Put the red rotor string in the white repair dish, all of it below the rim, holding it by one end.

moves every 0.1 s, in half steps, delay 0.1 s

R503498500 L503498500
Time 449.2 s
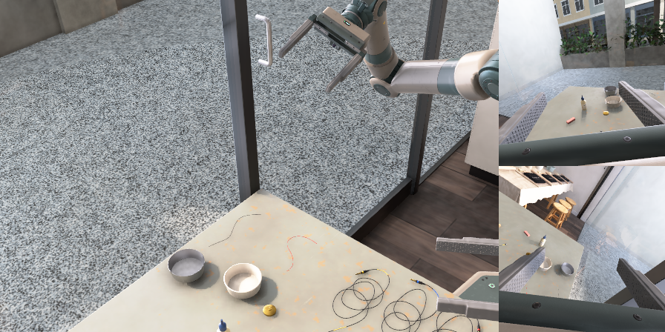C538 R521656538434529431426459553128e593708620 L567685409404507525526503597128e697711347

R502506494501502498500
R501520483504502495492
R501542467506506489500
R499564450508508483478
R499582438511510480500
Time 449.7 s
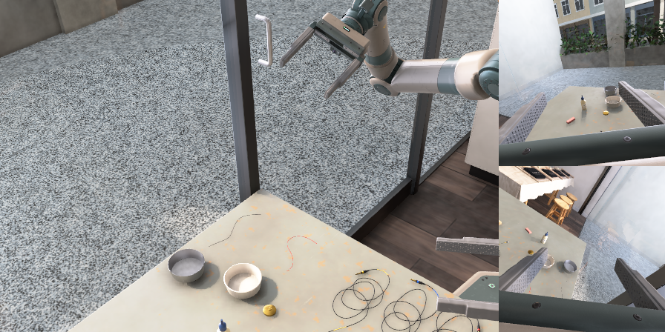C538 R521661534434533433426460554107e593708620 L567685409404507525526503597128e697710347

R497592431513510477481
R496596428514512476500e470444509
R496598425514512476480e460428509
R496600425513512474500
R498600426513512474481
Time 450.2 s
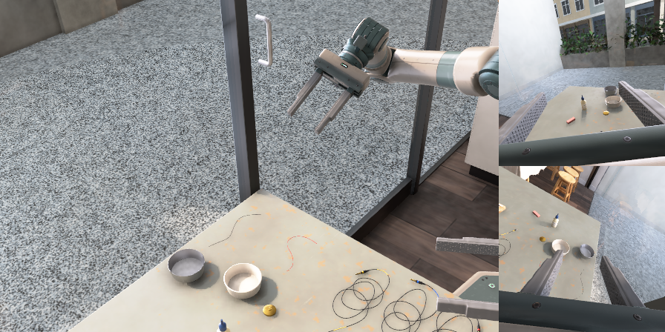C538 R519682519436551443424469557067e588698621 L567685409403507525525503597128e697710347

R496600425514512473500
R496600425514512476486
R496598425514512476500
R497598431514512476500
R496598432513512474493e402310395
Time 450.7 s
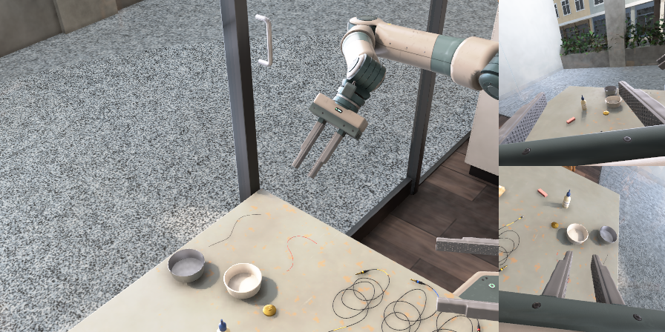C538 R517705502443568455425477562033e571672617 L567685409403507525525503597128e697710347

R494600434513512474500e403336368
R493604433513512474500e407376354
R493608435513512474500e414420346
R491606444513510474500e427452354
R489600453512510476500e441462363
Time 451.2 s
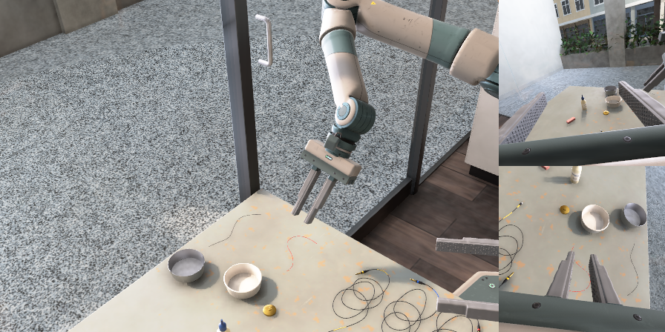C538 R515728488453583468427485567026e551639591 L567685409403507525525503597128e697711347

R488584467509508482500e458470384
R492562478507506485500e472476408
R496538489505504491500e482488442
Re491494470
hold
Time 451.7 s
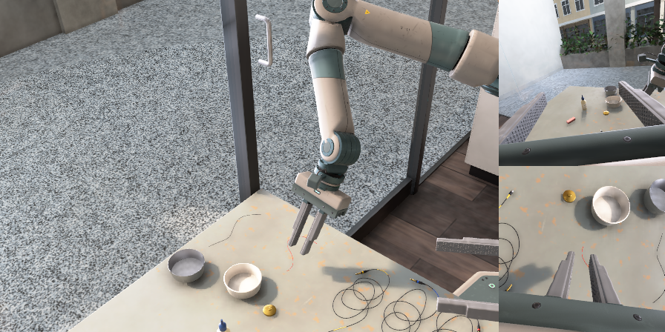C538 R513744482463590476429489570026e541633567 L567685409403507525525503597128e697710347

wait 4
R502496501
hold
R504496501
hold
hold
hold
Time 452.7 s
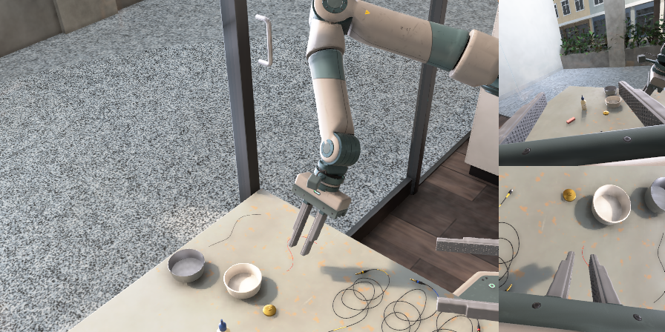C538 R513744482463590476429489570026e541633567 L567685409404507525526503597128e697710347

R498502499504500495500
R496508499507500488497
R491516495513500480500
R488522493519500474497
R486526492522500469500
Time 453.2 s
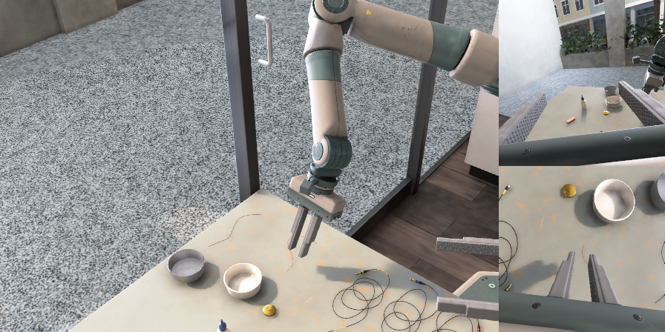C538 R512746482470594481429492569020e541630562 L567685409404507525525503597128e697710347

R486528492522500466497
R488530493522500466500
R492528494519500469500
R495526493514500476500
R498524496511500483500
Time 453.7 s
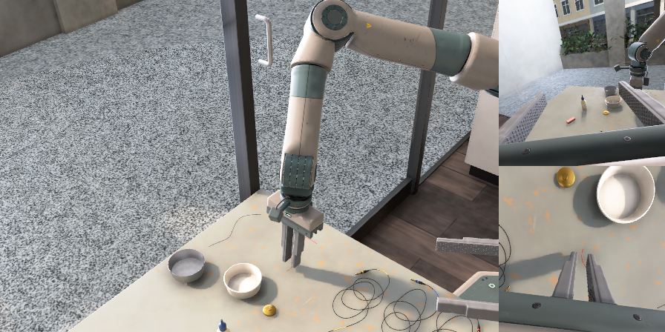C538 R508753480494600497427498569017e537631545 L567685409404507525525503597128e697710347

R500524497e493520464
R501522498503500497497e496508466
R502514501500500500497e499500476
R502506501
hold
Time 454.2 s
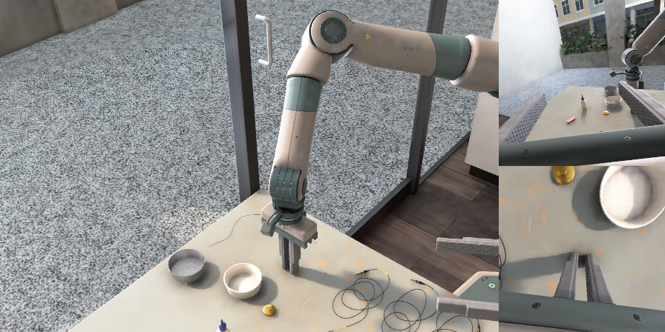C538 R508758479500600500427500568014e536635538 L567685409404507525525503597128e697710347

hold
hold
R502500501500500500497
hold
R502500501500500500497
hold
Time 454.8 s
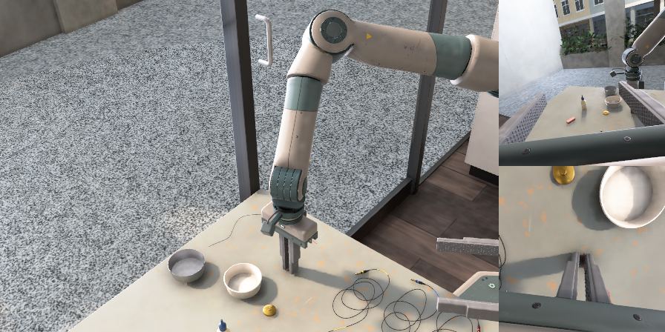C538 R508758479500600500427500568011e536635538 L567685409404507525526503597128e697710347

R502500501500500500497
hold
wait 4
R502494501
R503486503499500502500
R506468505496500505500
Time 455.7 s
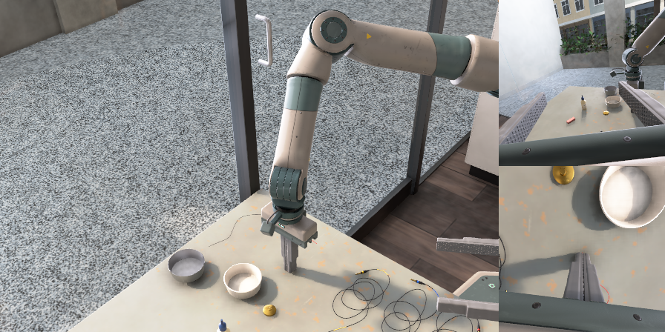C538 R508758479500600500427500568000e536635538 L567685409404507525526503597128e697710347

R510450510495500506500
R513430516495500509500
R516416521494500511500
R520398523492500514500
R523386532489500514500
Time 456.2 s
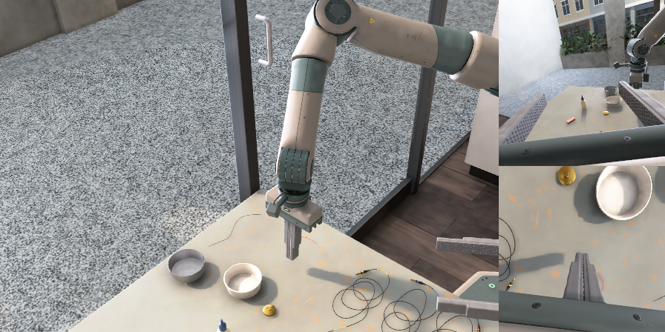C538 R509747482495600497427499568000e539625545 L567685409404507525526503597128e697710347

R525378533489500517500
R522378533489500517500e551446593
R510386523489500517500
R496396512490500515500
R477410494490500515500
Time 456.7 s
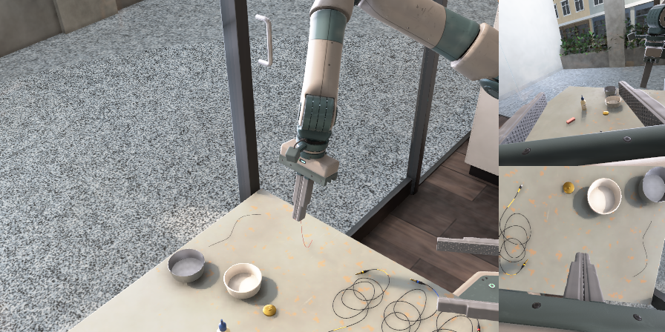C538 R514721488482598487427495569000e550611566 L567685409404507525526503597128e697710346

R458424479490502515500
R438438463489502517500
R422450447489500517500
R411460438489500517500
R405466433489500517500
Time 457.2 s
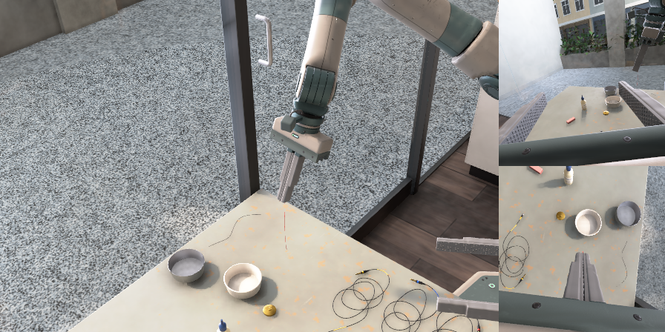C538 R503705483470593480429492570000e554607568 L567685409404507525526503597128e697710346

R408470436489500517500
R418474442490500515500
R435480453490500512500
R449482461491500511500
R464486474
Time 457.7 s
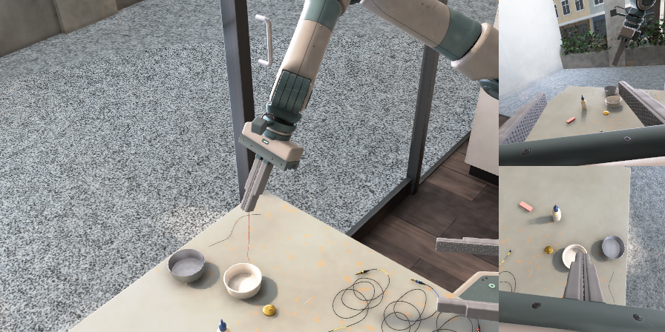C538 R484699470461588473430490570000e550608557 L567685409404507525525503597128e697710346

R477490484498500506500
R489494491
hold
R500498500499500502500
hold
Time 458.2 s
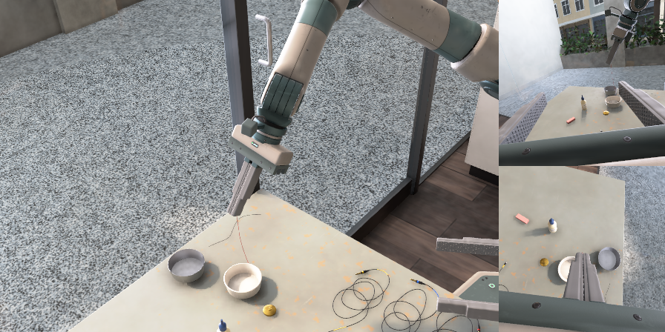C538 R478698466458586471430489570000e548608553 L567685409404507525526503597128e697710346

hold
hold
hold
hold
hold
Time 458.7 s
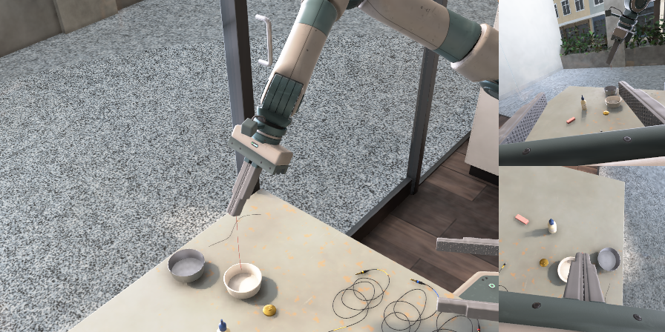C538 R478698466457586471430489571000e548609554 L567685409404507525526503597128e697710346

hold
hold
hold
hold
R503500500
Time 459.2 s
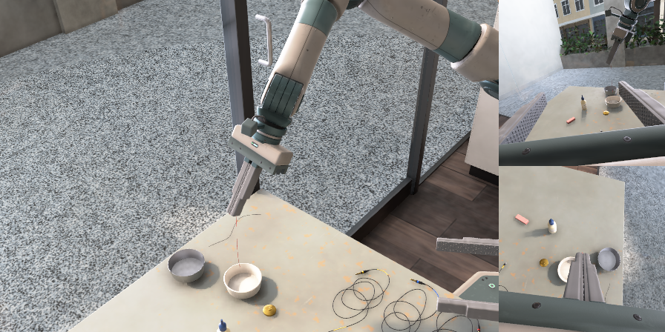C538 R478698466457586471430489571000e548609554 L567685409404507525526503597128e697710346

R503514500
R503534500e486520492
R503562500
R503584500
R504596498
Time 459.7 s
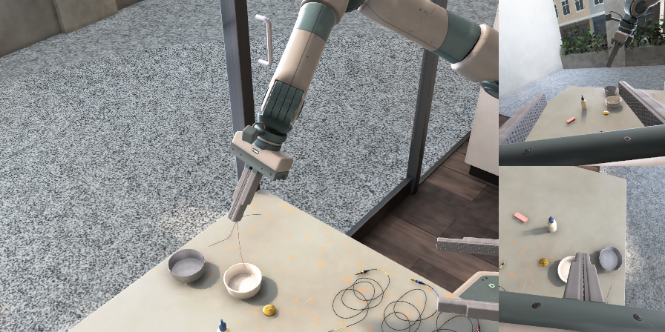C538 R478703466457586471430489571000e547611553 L567685409404507525526503597128e697710346

R504600498
R503600500
R502600501
R502596501
R503592500
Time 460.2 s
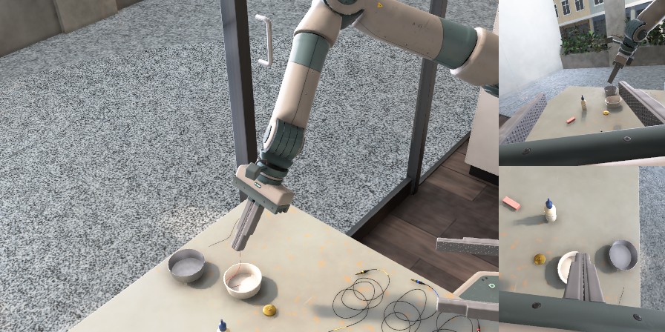C538 R478726466458586471430489571000e542619546 L567685409404507525526503597128e697710347

R504586501
R504580501
R503568503
R502560501
R502546501
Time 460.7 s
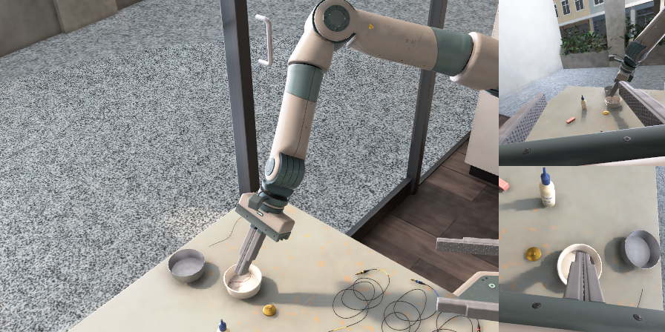C538 R478745466458586471430489571000e537630541 L567685409404507525525503597128e697710347

R503538500
R503520500
hold
hold
hold
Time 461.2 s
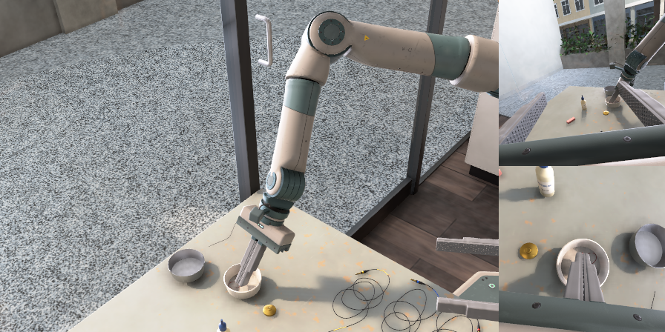C538 R478753466457586471430489571000e535636540 L567685409404507525526503597128e697710347

R503498500500500500516
hold
hold
R503498503
R503490503
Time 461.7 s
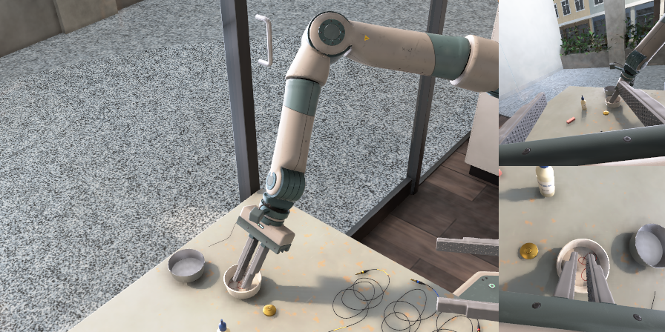C538 R478753465458586471430489571016e535636540 L567685409404507525526503597128e697710347

R505476504e505480497
R509454505
R514432508
R520416513500500500540
R529404518500500500540
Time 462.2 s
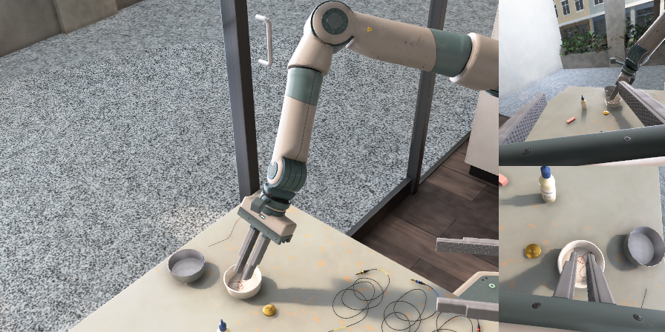C538 R479745467457586471430489571017e537631542 L567685409404507525526503597128e697710347

R532404521500500500540
R534412522
R529430518
R523448513
R514468508
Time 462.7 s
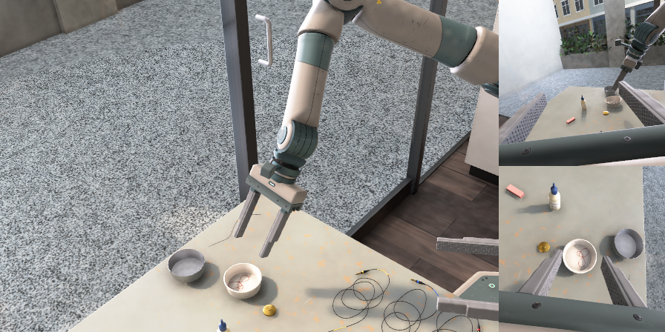C538 R486726471457585470430489571070e543618552 L567685409404507525526503597128e697710347

R506482505
hold
hold
hold
hold
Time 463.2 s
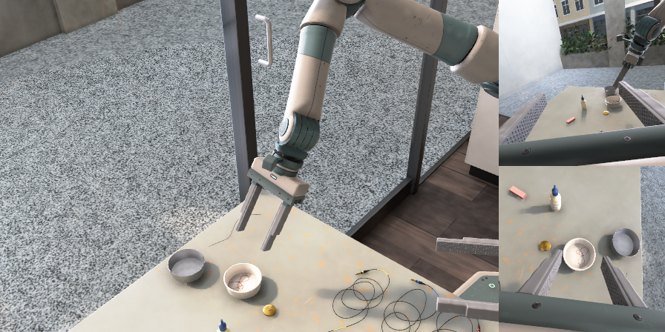C538 R486723472457586471430489571070e545615554 L567685409404507525526503597128e697710347

hold
hold
hold
hold
hold
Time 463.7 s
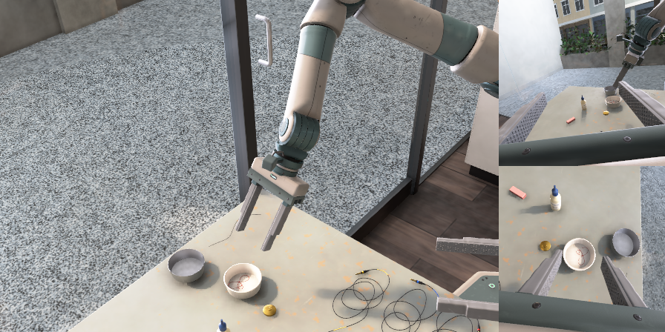C538 R486723472457586471430489571070e545615554 L567685409404507525526503597128e697710347

done
